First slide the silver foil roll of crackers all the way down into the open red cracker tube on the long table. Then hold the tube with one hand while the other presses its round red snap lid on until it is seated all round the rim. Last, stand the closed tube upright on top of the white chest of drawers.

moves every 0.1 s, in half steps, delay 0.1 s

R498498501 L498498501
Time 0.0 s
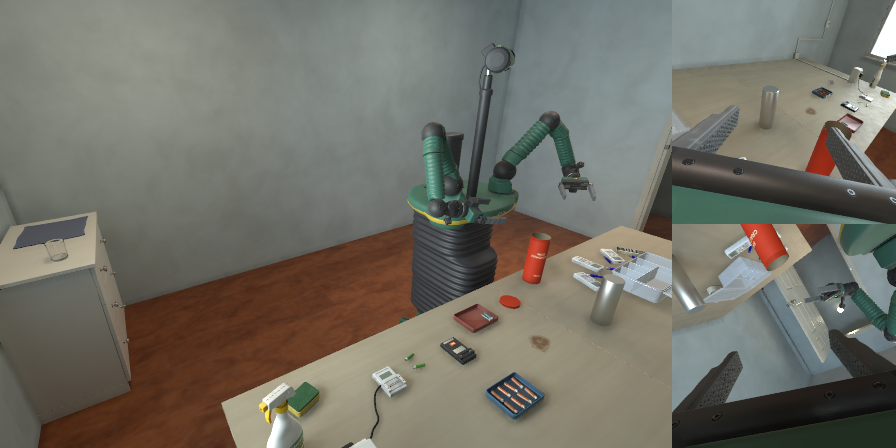C524 R660639594595516526479470593110e596566624 L787652663471527408405505531110e761570718

R503500500497498500500 L496502501
R510502499492494499500 L489508499
R521508498484488500500 L482516497
R532512494479484502500 L476524494
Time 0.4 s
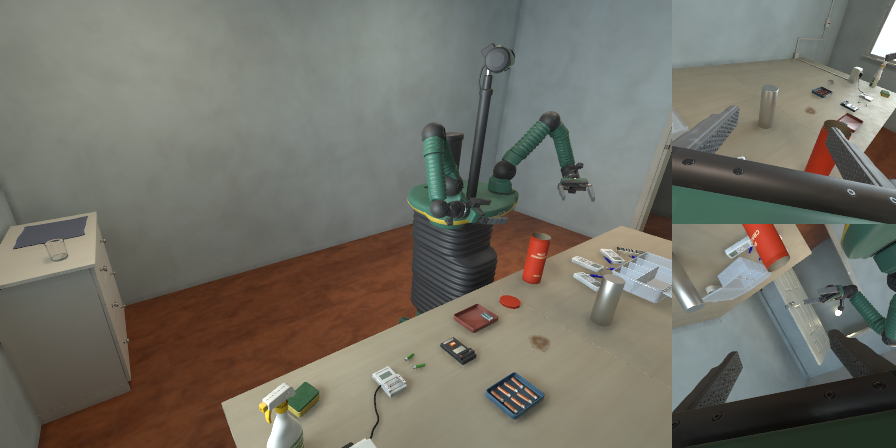C524 R662639594594517528476474594110e596567623 L785653663471527408405505531110e762570718

R539516490473480505500 L469532492
R543518489470478505497 L463538490501500502497
R545518488469478503500 L458544491
R545520488469478503500 L454548489503500500500
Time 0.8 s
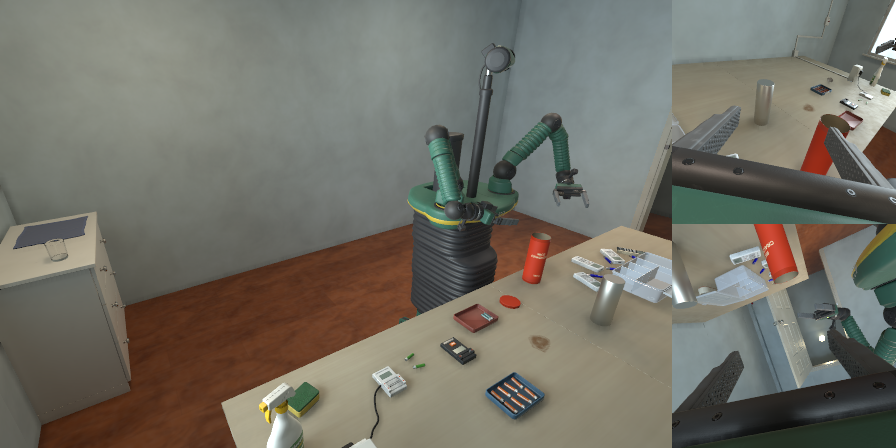C524 R671643591589526538462492592107e599568618 L779661661472527408405504531107e764572719

R545520488469478503500 L454550489
R545520488469478503500 L454550489503500500500
R544518487469478503500 L454550489
R542518488469476503497 L451550489503500500497
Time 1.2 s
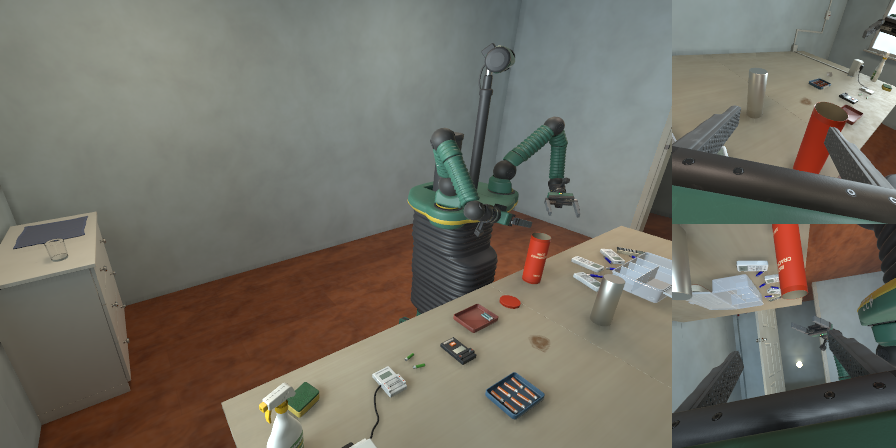C524 R681648588581537546447511584107e603570612 L769672658472528408405503530107e769577719

R544520487469478503500 L453550488
R544520487469478503500 L454550489501500502500
R544520487469478503500 L454550489501500502500
R544520487467478504500 L454550489503500500500
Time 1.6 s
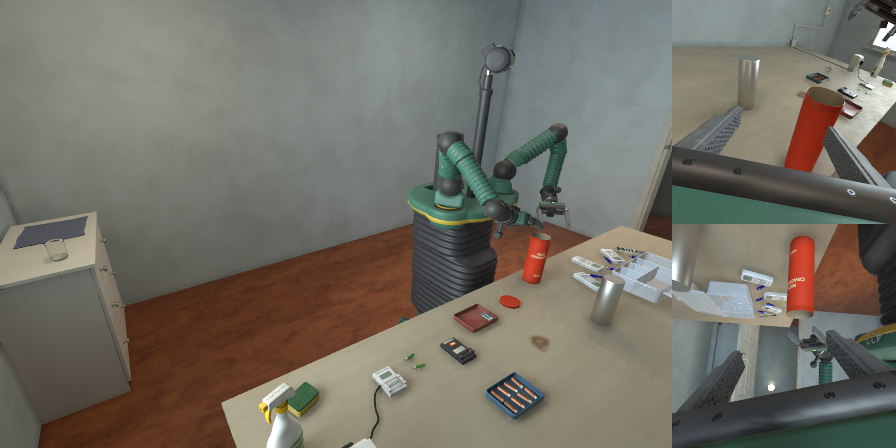C524 R690653585571550549433527569104e609572607 L760684655472528408405502530104e775585720

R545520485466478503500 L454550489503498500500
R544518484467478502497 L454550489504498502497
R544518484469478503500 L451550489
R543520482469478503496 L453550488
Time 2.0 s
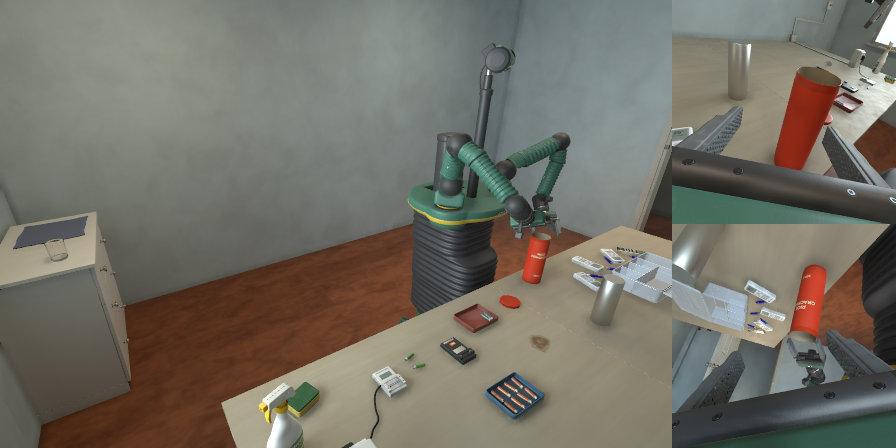C524 R700657582562562547423540549104e617573603 L750695652473529408404501529101e782597722

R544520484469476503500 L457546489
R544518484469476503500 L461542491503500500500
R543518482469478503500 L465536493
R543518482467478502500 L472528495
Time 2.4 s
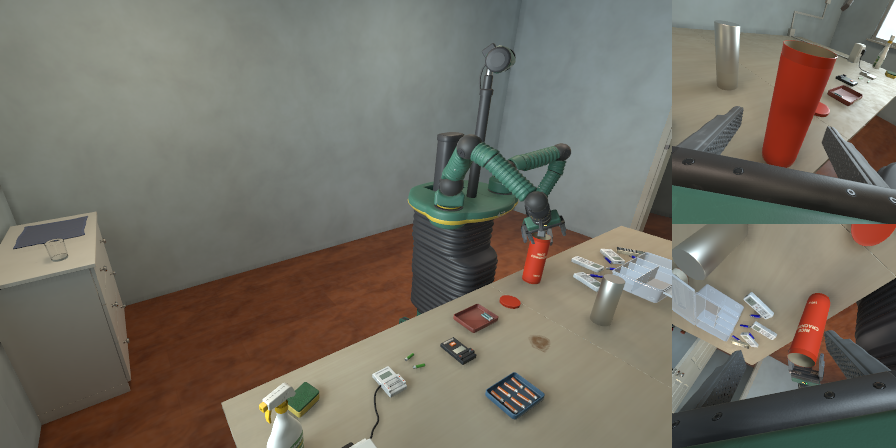C524 R710662578552574542415546525100e626574600 L741705650473530409404500529101e787610723

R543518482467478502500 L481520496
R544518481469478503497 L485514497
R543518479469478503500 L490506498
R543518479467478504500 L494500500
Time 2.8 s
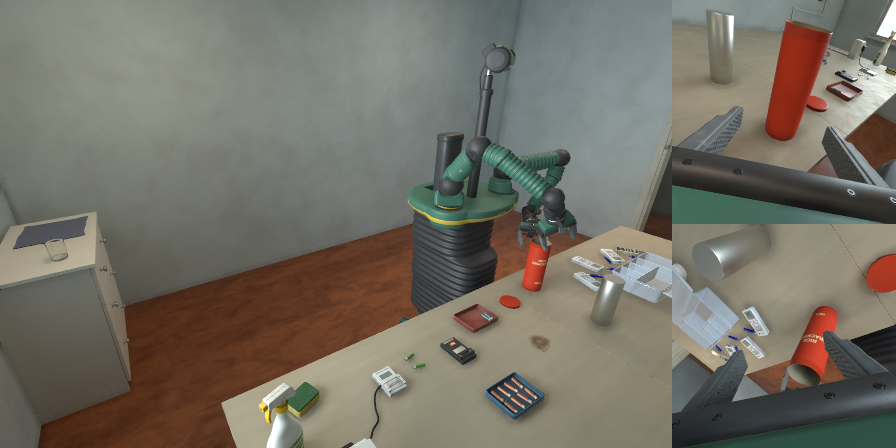C524 R719667574544584532412547499097e635576599 L738709648473530409404500529101e788618724

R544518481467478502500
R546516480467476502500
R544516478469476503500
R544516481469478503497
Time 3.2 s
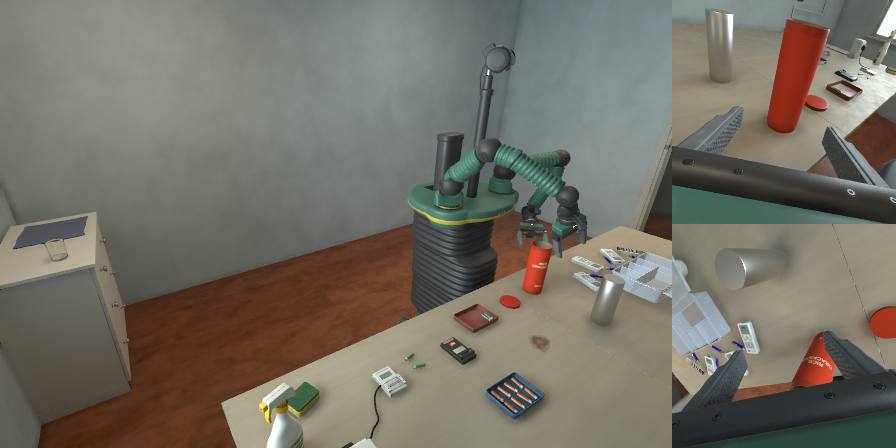C524 R729671569538590519413542473097e644578599 L738709648473531409404500529101e788619724

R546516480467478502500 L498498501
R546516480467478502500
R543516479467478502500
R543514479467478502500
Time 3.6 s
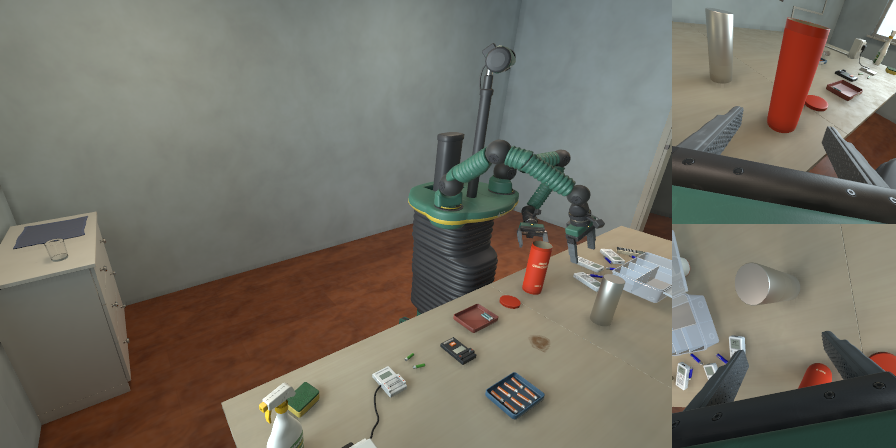C524 R740675565534594504419532451094e654580600 L738710649472531409404500529101e788619724

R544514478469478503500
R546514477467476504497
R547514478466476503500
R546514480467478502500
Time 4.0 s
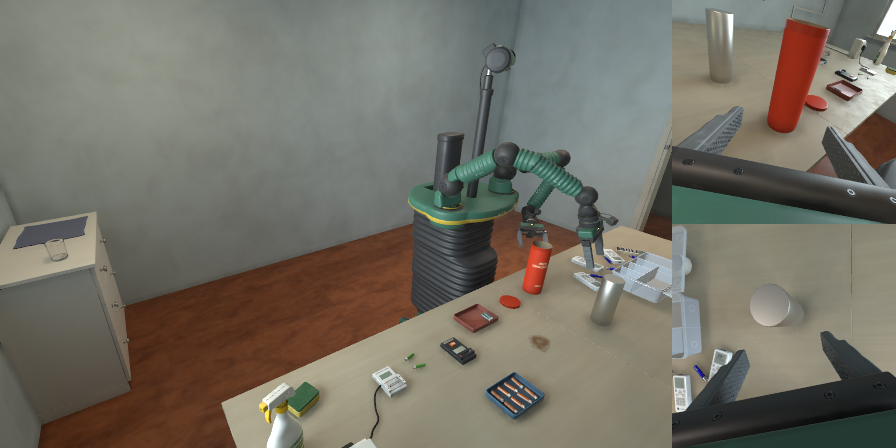C524 R750679560532594488429516432091e663583603 L738710649472531409404500529101e788619724

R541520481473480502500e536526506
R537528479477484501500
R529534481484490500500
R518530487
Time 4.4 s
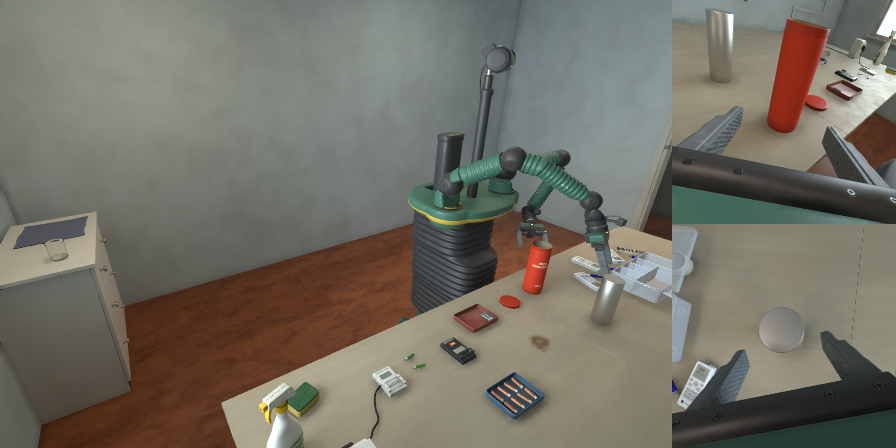C524 R759684556533591476439501421091e672588604 L738710649473531409404500529101e788619724

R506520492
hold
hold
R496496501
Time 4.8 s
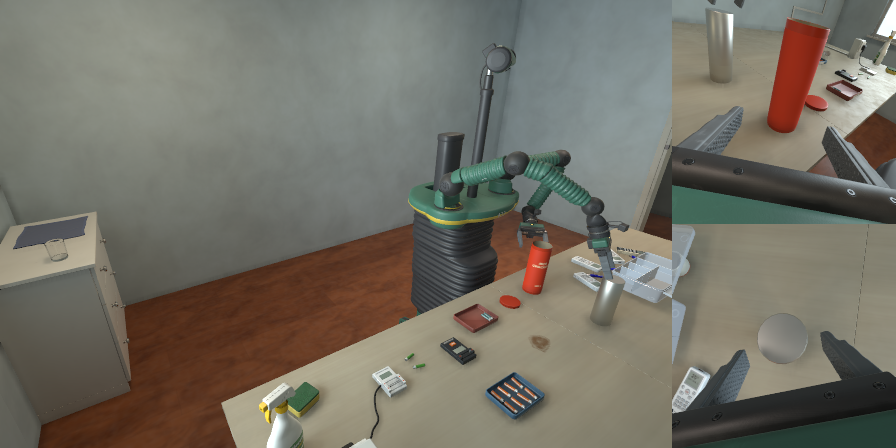C524 R761688555533591475439500421091e675592604 L738710649472531409404500529101e788619724

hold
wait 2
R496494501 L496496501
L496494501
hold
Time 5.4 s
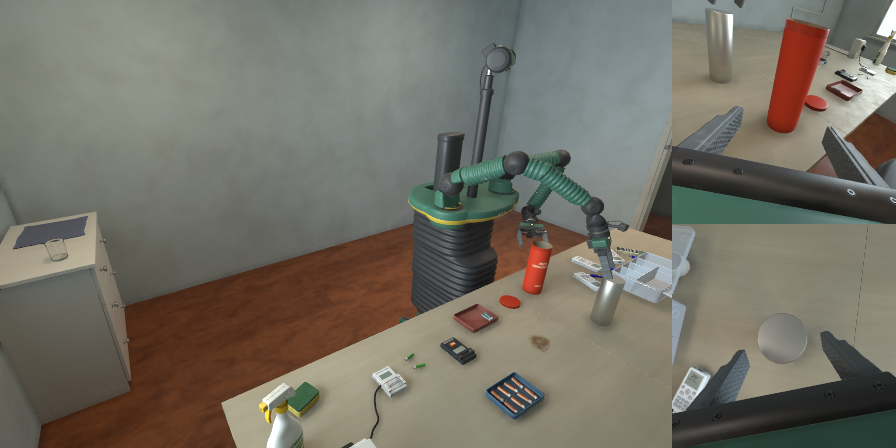C524 R761688555534591474439500421091e675592604 L737709649472531409404500529101e788619724

R496496501
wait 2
R499506498 L490498485
R503514495500500500497 L482498463
R508522494 L472500440
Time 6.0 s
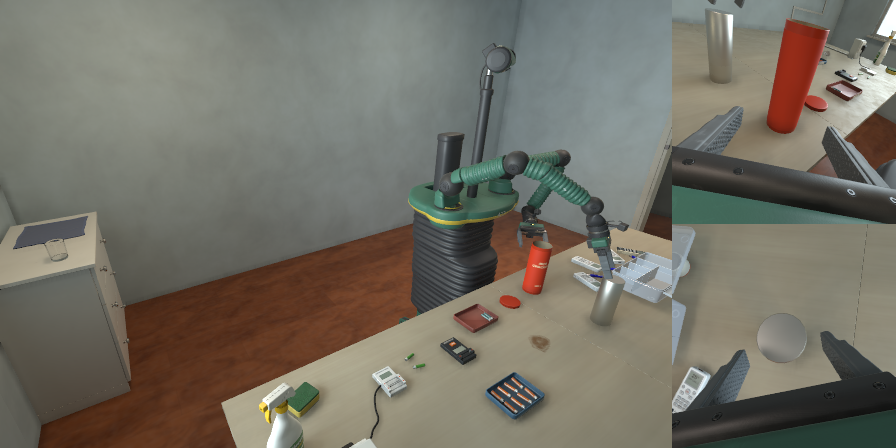C524 R761688554533591474439500421091e675592604 L737709648472531409404500529101e789619723

R511526491499498498497 L467502423
R509528492 L459502411
R508524494500500500497 L457502406503500500497
R506516495 L462504412
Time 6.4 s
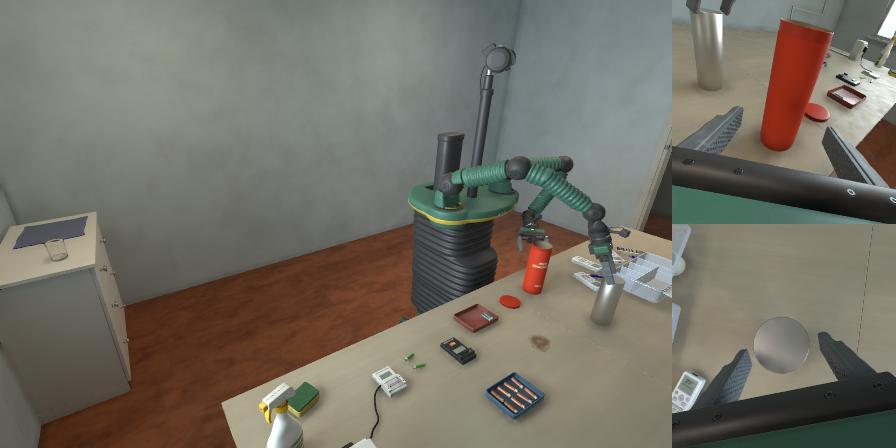C524 R763694553534591474440500420085e677597602 L731710632472530409404500529101e790627716

R503512497 L470508421502498499497
R499504498499500498500 L476508431
L478506437499500498497
L479506442
